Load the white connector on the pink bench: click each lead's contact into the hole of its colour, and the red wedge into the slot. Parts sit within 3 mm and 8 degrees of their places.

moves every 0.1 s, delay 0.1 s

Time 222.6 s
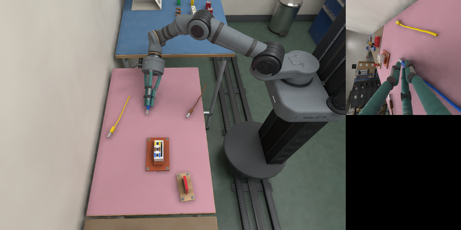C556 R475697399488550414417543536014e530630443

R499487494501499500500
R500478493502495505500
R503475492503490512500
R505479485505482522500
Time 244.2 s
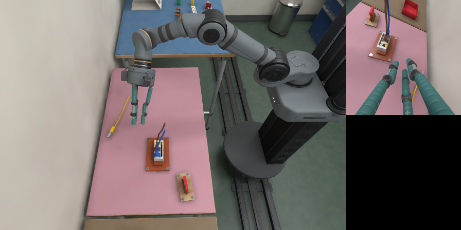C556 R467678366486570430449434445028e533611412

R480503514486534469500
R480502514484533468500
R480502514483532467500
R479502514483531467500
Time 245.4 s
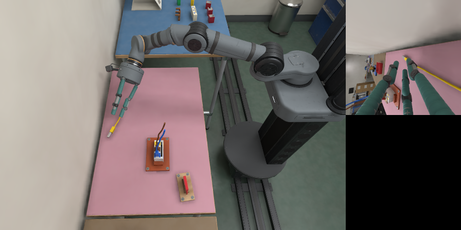C556 R444686380466550420430543557028e524633428

hold
hold
hold
R497503493
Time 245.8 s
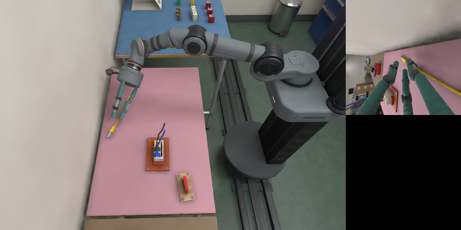C556 R444690379466550420430543557028e524635427

R495507485500501500500
R495509481
R494509482
R494509487
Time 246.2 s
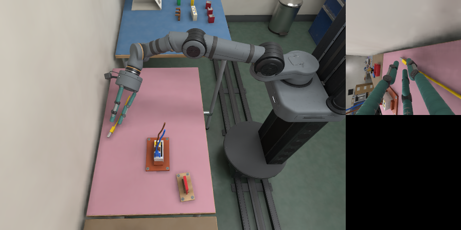C556 R442692375465550421431544558028e523638424

R496509492
R498506495
hold
R500501497500500500500
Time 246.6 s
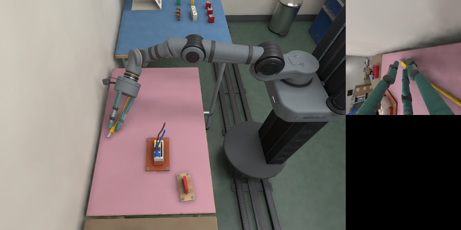C556 R440695370465550421431543558028e522642422

hold
hold
R500503498500500500472
R500504498
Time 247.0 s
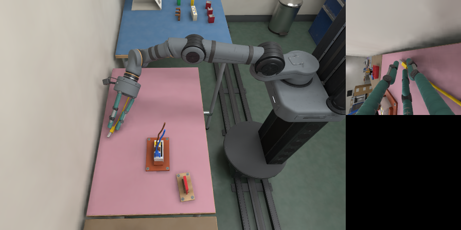C556 R440695370465550421431543558028e522642422

R501505498
hold
R501503498
hold
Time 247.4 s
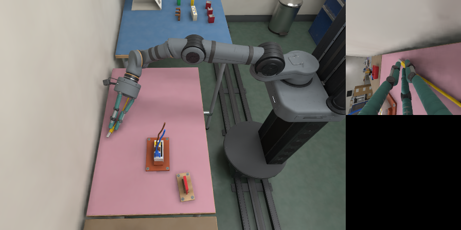C556 R440696370464550421431543558016e522642422

hold
R500492499
R501483499501499500500
R504476499503494505500
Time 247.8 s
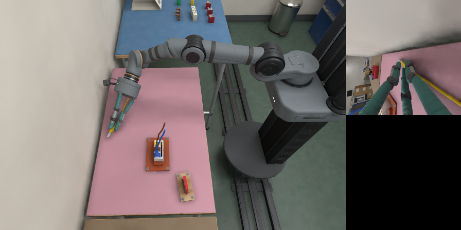C556 R440696370464550421431543558014e522641422

R509476499506488512500
R514480497510480521500e504486497
R520485494514473527500
R523486492516469530500
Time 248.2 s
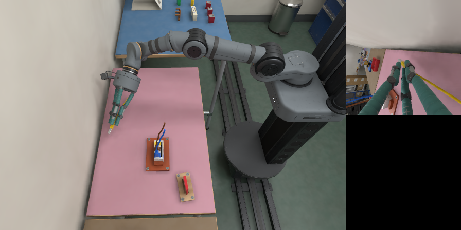C556 R444686369469552420416524548014e524634421

R523487493517468531500
R524487494516468532500
R524488493515468531500
R523489493514467531500
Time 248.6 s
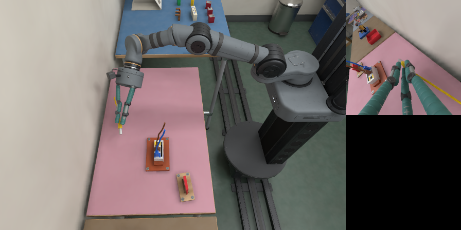C556 R453680366479560422404473505014e526625417

R523490494514466531500
R523492494512466530500
R523493493511465529500
R523495493510464528500
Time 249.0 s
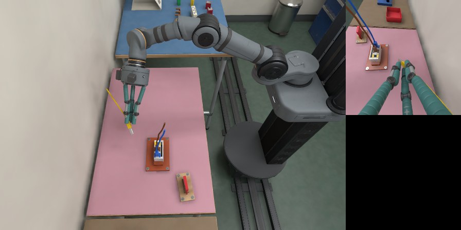C556 R462676364486567427430441460014e531614413

R523496494510463527500
R523497495509462526500
R523498495508461526500
R523499494507461526500
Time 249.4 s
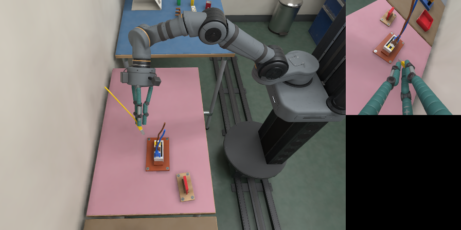C556 R473674360495575433499433425014e534608409

R522499494508461525500
R521499494508462524500
R520500494507464522500
R515502490505474516500
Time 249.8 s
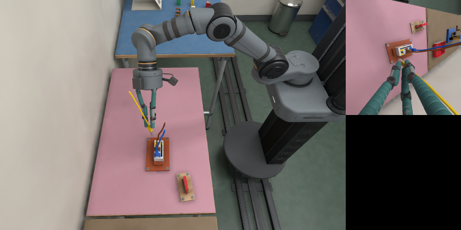C556 R483673358501582442563454437014e539601405

R509503485503485509500
R503504482501493504500
R501504483
R500503489500500500500
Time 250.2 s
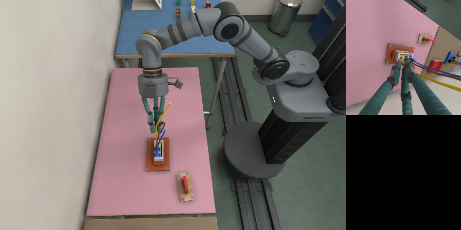C556 R487674352503585447584470455014e542599400

hold
hold
hold
hold
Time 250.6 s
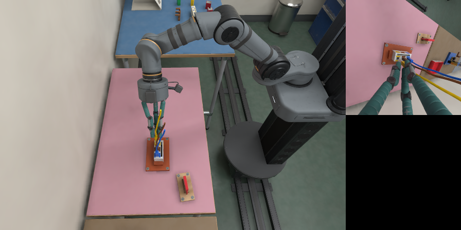C556 R487675349503585447584470455014e541599398

hold
hold
R500502501501498501500
R501503501503495501500
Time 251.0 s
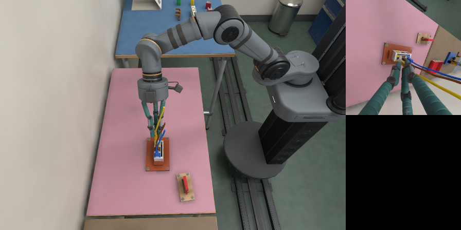C556 R487675349503585447584470455014e541599398

R501504501
R500504500
R500504500
R500506500
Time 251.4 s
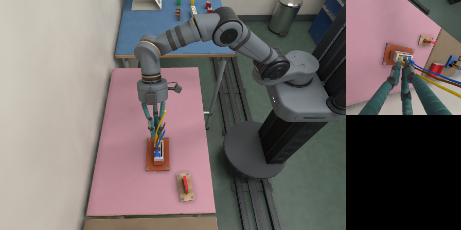C556 R487677350504586450586472458014e541600398

R500507500
R500507500
R500504500e501502496
hold
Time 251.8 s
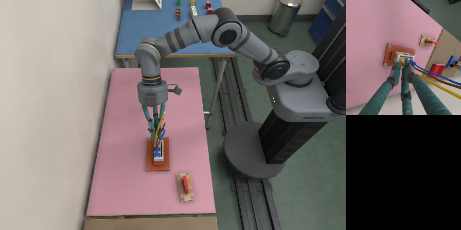C556 R487679350504586450586472458014e540601397

hold
hold
hold
hold
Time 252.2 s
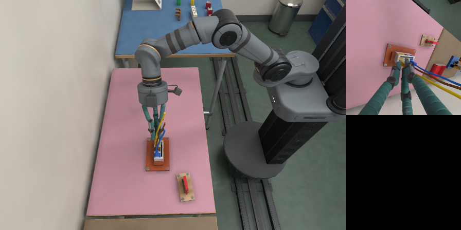C556 R487680350504586450586472458014e540602396

R500504500
R500509500
R500512500
R500511500
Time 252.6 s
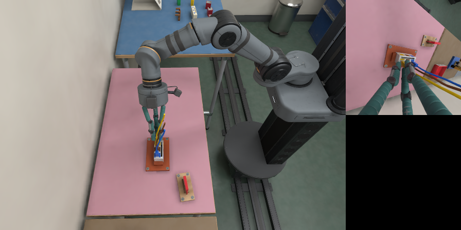C556 R487682350504586450586472458014e540602396

R500509500
R500513500
R500515500
R500516500
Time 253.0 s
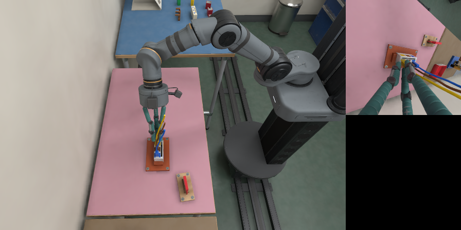C556 R487683350503585448586472458014e539603397

hold
R500516500503499499500
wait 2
R500510500
R500504500
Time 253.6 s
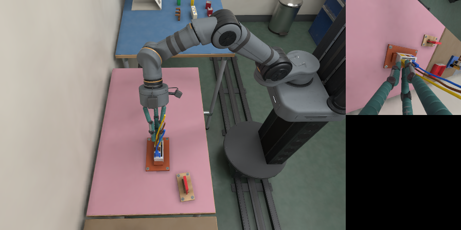C556 R487683350503585448587472459014e539603397

R500500500
R500497500
hold
hold
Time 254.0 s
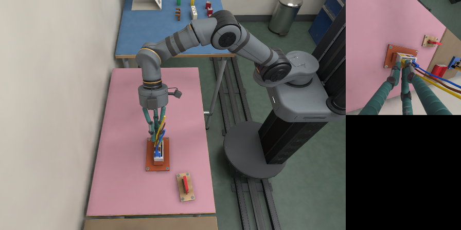C556 R487683349504586450587472459014e540602396

R500497501500500500511
hold
hold
hold
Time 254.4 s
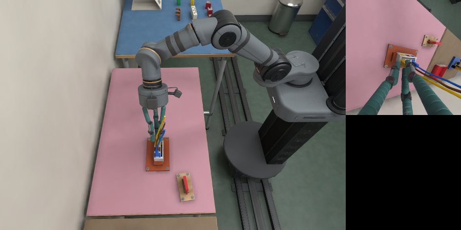C556 R487682350503587450587473459021e540602396

hold
hold
hold
R500494507500500500540
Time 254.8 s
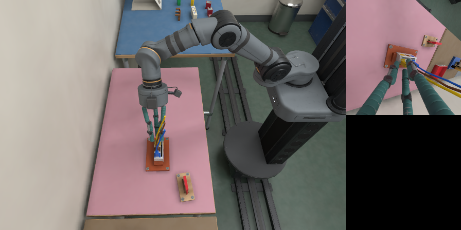C556 R487682350504587450587472459025e540602396

R501488515500500500540
R506485522501498502540
R514486525504495505540
R527492525508491511534
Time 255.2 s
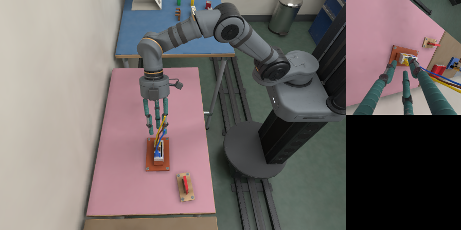C556 R489677357503587451588475460044e542599400

R539498522512487515500
R542500514514486516500
R538501505513487515500
R530501491512488512500
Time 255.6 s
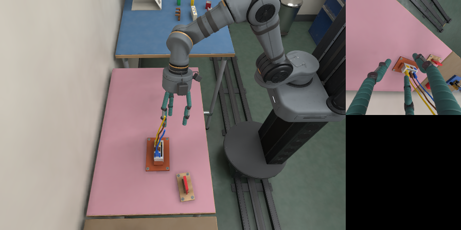C556 R504676365489593465597502474074e562584399

R524501477511490510500
R518501463510491507500
R514501454509493506500
R511501451509493506500
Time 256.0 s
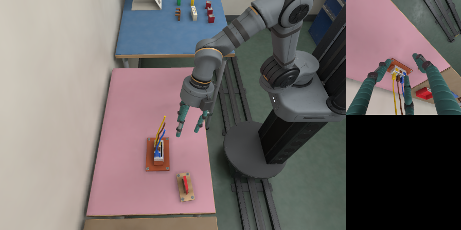C556 R514676353480595477598518489074e577579390

R511500451508493506500
R511499451508493505500
R511500451507494505500
R510500451507494506500e512511461
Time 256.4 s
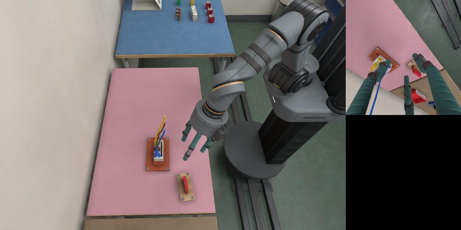C556 R519676332474596487596527502074e581581374

R510500452507493507500
R508504459506494506500
R503509468504496504500
R498513483502498502500
